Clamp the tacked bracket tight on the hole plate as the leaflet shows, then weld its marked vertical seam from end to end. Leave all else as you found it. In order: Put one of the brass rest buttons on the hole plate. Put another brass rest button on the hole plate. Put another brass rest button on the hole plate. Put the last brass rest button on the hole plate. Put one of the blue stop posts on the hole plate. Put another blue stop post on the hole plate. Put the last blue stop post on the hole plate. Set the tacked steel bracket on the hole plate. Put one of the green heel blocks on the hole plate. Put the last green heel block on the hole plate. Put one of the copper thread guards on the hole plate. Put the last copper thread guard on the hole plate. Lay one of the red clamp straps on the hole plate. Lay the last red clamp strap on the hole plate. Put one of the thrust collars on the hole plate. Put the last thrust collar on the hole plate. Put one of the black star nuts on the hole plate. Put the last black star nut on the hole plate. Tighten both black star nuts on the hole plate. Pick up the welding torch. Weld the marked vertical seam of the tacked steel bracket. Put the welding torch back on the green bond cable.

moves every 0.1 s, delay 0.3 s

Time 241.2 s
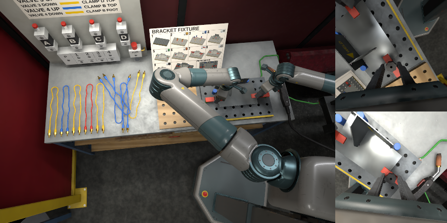C573 R637785362501600500576499565046e714712328 L575785357500600500475500403047e500686332

R500499499500423500500 L500499499501423500500
R500499498499423500500 L500498499501423499500e500505498
R501499499499423500500 L501499499500423500500
R501499499499423500500 L501498499500423500500
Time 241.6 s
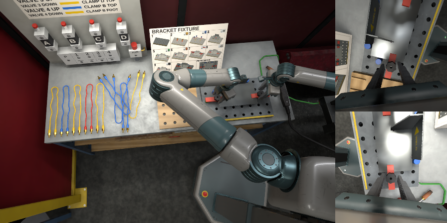C573 R637785362501600501502499600046e715706329 L575785356500600500555500416047e500688331

R501499499500423500500 L501499499500423500500
R501499499500423500500 L501499499501423500500
R501499498500423500500 L501499499501423500500e499506498
R500499499500423500500 L501499498501423500500
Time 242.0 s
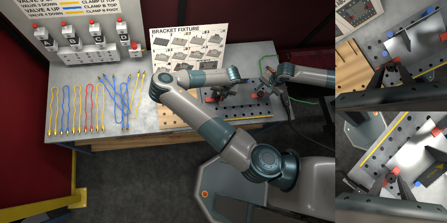C573 R637785362500600500427500569046e715702331 L575784357500600500599500484047e499690330

R501498499500423500500 L501499499500423500500
R501499499500431500500 L501499498500430500500
R501498499500469500500 L500499499500469500500e502502501
R501499499500514500460 L500499499500514500460
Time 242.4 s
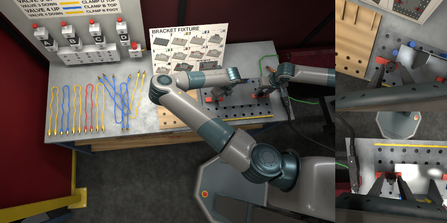C573 R637785362500600500400500492046e715698332 L575784357500600500578500563047e499692329

R500499499500550500460 L501499499500551500460
R501499499500568500490 L501499499500568500464e502493504
R501499499500575500490 L501499499500575500500
R501499499500577500490 L501499499500576500500
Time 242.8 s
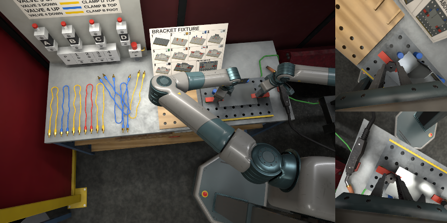C573 R637785362500600500407500464036e714696332 L575785356500600500557500582036e498693329

R501499499500577500500 L501499499500577500500
R501499499500577500500 L501498499500577500500e502492504
R501499499500577500500 L501498499500577500500
R501499499500577500500 L501498499500577500500
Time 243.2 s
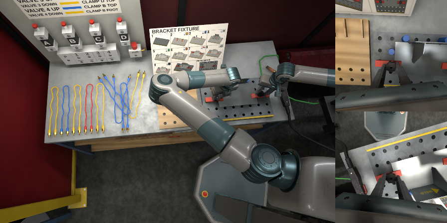C573 R637785362500600500414500551036e715700331 L575785357500600500600500507036e499691330

R501499499500577500500e500518495 L501498499500577500500
R501499499501577500500 L500498499500577500500
R501499499501577500500 L500498499500577500500e503492504
R501499499501577500500 L500498499500577500500
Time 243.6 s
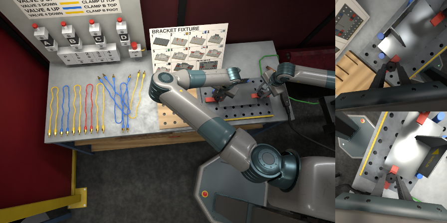C573 R637785362500600500470500595036e715703330 L575785356500600500579500439036e499689330

R501499499501578500500 L500498499500577501500
R501499499501578500500 L500498499500577501500e504493505
R501499499501577500500 L500498499500578501500
R501499499501577500500 L500498499500578501500e503490505
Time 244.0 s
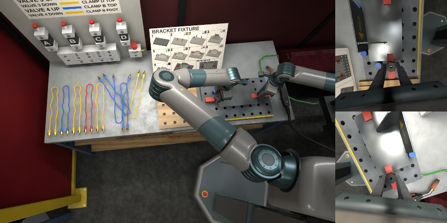C573 R637785362500600500550500587036e715709329 L575785356500600500508500400036e500687331

R501499499501577500500 L500498499500577501500
R501499499501577500500 L500498499500577501500
R501498500501577500500 L500498499500577501500e504492505
R501498500501577500500 L500498499500577501500
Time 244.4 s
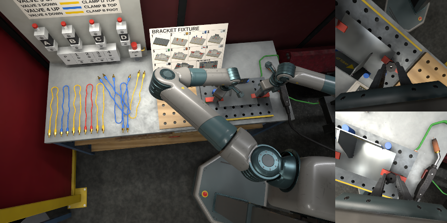C573 R637785362500600500598500520036e715714327 L575785356500600500431500428036e500685332

R501498500500577500500 L500498499500577501500
R501498499500574500500 L500498500500573501500e505490506
R501498499500554500500 L501498499500554501500
R501498499500532500500 L501498499500532501500
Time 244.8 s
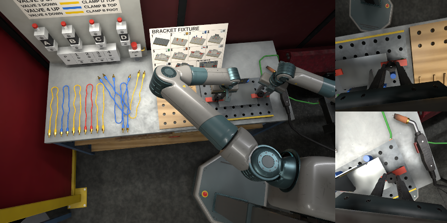C573 R637785362500600500581500441036e714721324 L575785356500600500400500503036e501683333

hold
hold
hold
hold
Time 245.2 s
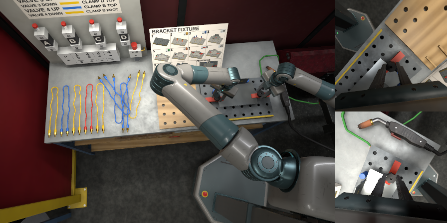C573 R637785362500600500537500407036e712726322 L575785356500600500417500556036e502680334

R501498499500476500514 L501498499501477500514
R501498499500453500511 L501498499501453500511
R500499499500433500500 L500498499500434500500
R500499499500426500500 L500499499500427500500e499509498
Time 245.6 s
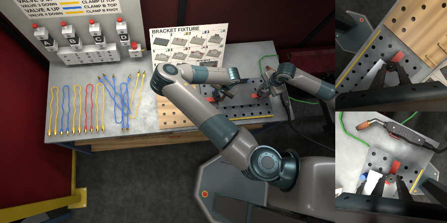C573 R637785362500600500535500406036e712727322 L575785356500600500418500557039e502680334

R500499498500424500500 L500499499500424500500
R501499499500424500500 L500499499500423500500e500506499
R501499498500423500500 L500499498500423500500
R501499498500423500500 L501499499500423500500
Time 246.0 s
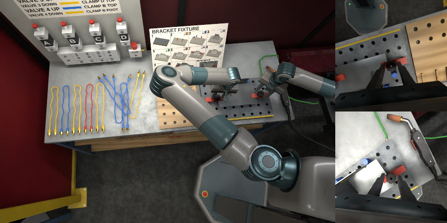C573 R637785362500600500586500449047e713721324 L575785357500600500400500494047e501683333

R501499499500423500500 L501499499500423500500e500507499
R501499499499423500500 L501499499501423500500
R501499499499423500500 L500499499501423500500
R501498499499423500500 L501499498501423500500e499507498
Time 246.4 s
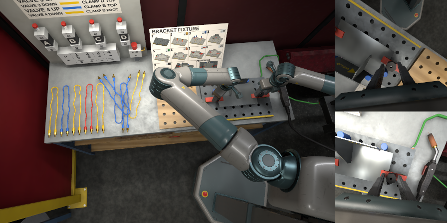C573 R637785362500600501596499529047e715714327 L575785357500600500438500422047e500685332

R500498499500423500500 L500499498500423500500
R500498499500423500500 L501498499500423500500
R500499498500423500500 L500499499500423500500e499507498
R501499499499423500500 L501499499501423500500
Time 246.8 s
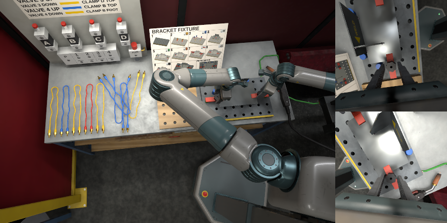C573 R637785362501600500542500591047e715708329 L575785357500600500516500401047e500687331

R501499499499423500500 L501499499501423500500
R501499499499423500500 L501499499501423500500e501507499
R501499499500423500500 L501498499501423500500
R501499498500423500500 L501499499500423500500
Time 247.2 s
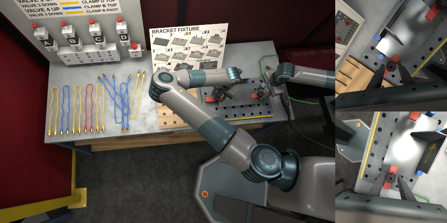C573 R637785362501600500461500592047e715703330 L575785357500600500584500446047e499689331

R501499498500423500500 L501499499500423500500e500506499
R500498499500423500500 L501499498500423500500
R500499499500423500500 L500499499501423500500
R500499499500431500500 L500499498500431500500e499505498
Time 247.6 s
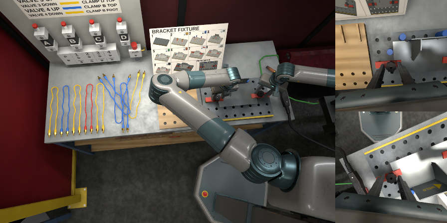C573 R637785362500600500406500533047e715699331 L575785357500600500597500526047e499691330

R501499499500469500500 L500499499500469500500
R501499499500514500460 L501499499500514500460
R501499499500551500460 L501499499500551500460e503495504
R501499499500568500460 L501499499500568500465
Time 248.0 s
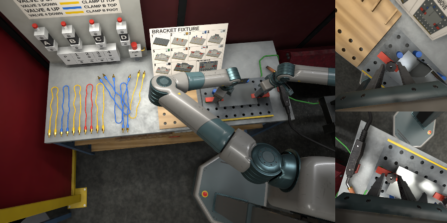C573 R637785362500600501410500456047e714696332 L575785357500600500549500587047e498693329

R501499499500575500490 L501499499500575500500
R501499499500576500490 L501499499500576500500e504493505
R501499499500577500490 L501498499500577500500
R501499499500577500500e500516496 L501498499500577500500
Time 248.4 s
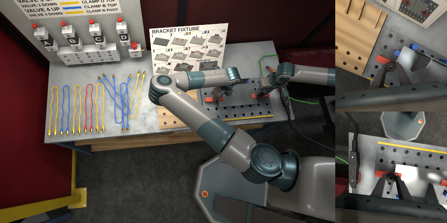C573 R637785362500600500401500511035e714698332 L575785357500600500588500547035e499692329

R501499499501577500500 L501498499500577500500
R500499499501577500500 L501498499500578500500
R500499499501578500500 L500498499500578500500e503493504
R500499499501578500500 L500498499500578500500
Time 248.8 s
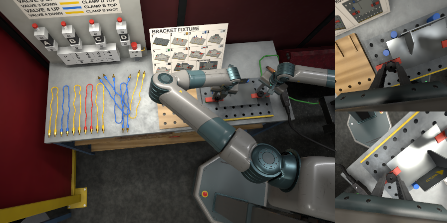C573 R637785362500600500433500575035e715700331 L575785357500600500597500476035e499690330

R500499499501578501500 L500498499500578500500
R501499499501577501500 L500498499500578500500e503492504
R501499499501578501500 L500498499500579500500
R501499499501578500500 L500498499500579500500
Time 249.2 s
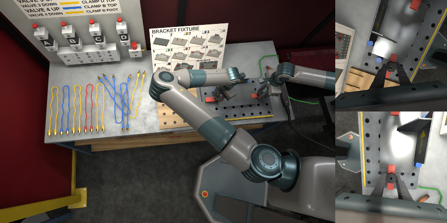C573 R637785362501600500511500599035e715705330 L575785357500600500548500412035e500688331

R501499499501579500500 L501498499500580500500e504492505
R501499499501579500500 L500498499500579500500
R500499499501579500500 L501499499500579500500
R501499499500579500490 L500499499501579500500e504493504
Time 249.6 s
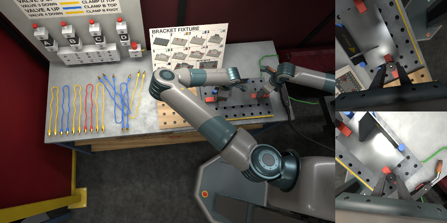C573 R637785362500600500580500560035e715711328 L575785356500600500468500405037e500686332

R501499499501579500490 L501499499500579500500
R501499498500579500490 L501499499500579500500
R500499499501579500490 L501499498500578501500e505492506
R501499499501575501490 L500499499501575500500
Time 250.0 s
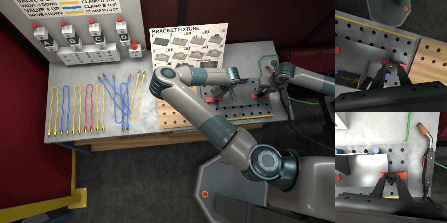C573 R637785362501600500598500480035e714716326 L575785357500600500408500461036e500684332

R500499499500555501490 L500499498500555500500
R500499499500533500490 L500499498500533500500
R500500499500515500490
hold
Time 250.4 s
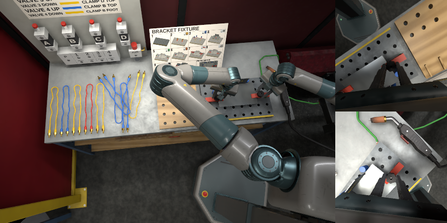C573 R638785362501600500553500415037e713723323 L575785357500600500408500540037e502681334

hold
hold
hold
hold
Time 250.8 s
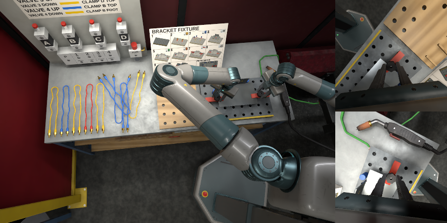C573 R638785362501600500536500407036e712725322 L575785356500600500418500557036e502681334

R500499499500477500514
R500499499500454500511
R500499499500434500500
R501499499500427500500
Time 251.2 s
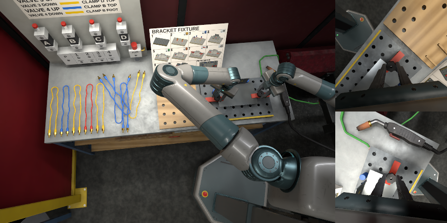C573 R638785362501600500536500407036e712725322 L575785356500600500418500557036e502681334

R501499498500424500500
R501499498499424500500
R501499499499423500500
R501499499499423500500
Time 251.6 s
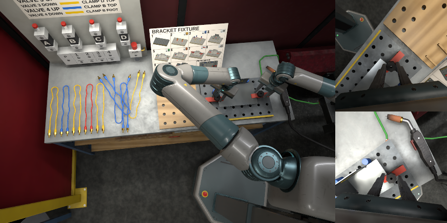C573 R637785362501600500586500449047e713720325 L575785356500600500418500557036e502681334

R501499499500423500500
R501499499500423501500
R501499499499423500500
R501498499499431500500
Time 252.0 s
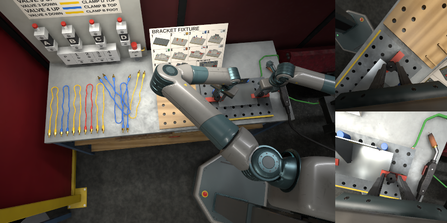C573 R637785362501600500596499529047e714713327 L575785356500600500418500557036e502681334

R500499499500470500500
R500498499500515501460e500507498
R500499498500550501460
R501499499500568500464
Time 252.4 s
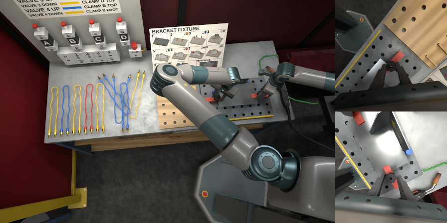C573 R637785362501600500546499589047e715708329 L575785356500600500418500557036e502681334

R501499499500575500500
R501499499500578500500
R501499499501578500500
R501499499501579500500
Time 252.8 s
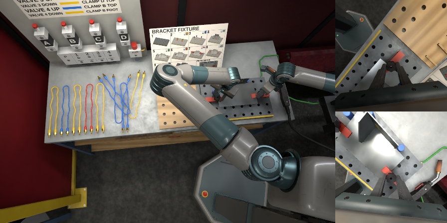C573 R637785362500600500581500559036e715710328 L575785356500600500418500557036e502681334

R501500499501579500500
R501500499500578500500
R501500499500578500500
R501500499500575500500
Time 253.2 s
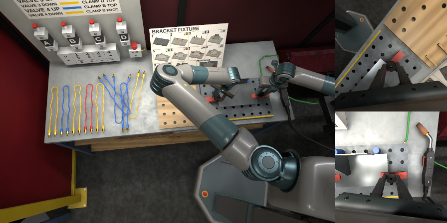C573 R637784362500600500598500480035e714716326 L575785356500600500418500557036e502681334

R500499498500556500500
hold
hold
hold
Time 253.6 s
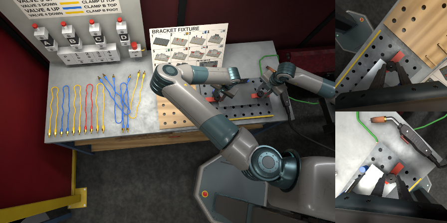C573 R638785362501600500553500415036e713723324 L575785356500600500418500557036e502681334

hold
hold
R500499499500501500514 L501499499501500500515
R500499499500501500511 L501499499501500500511
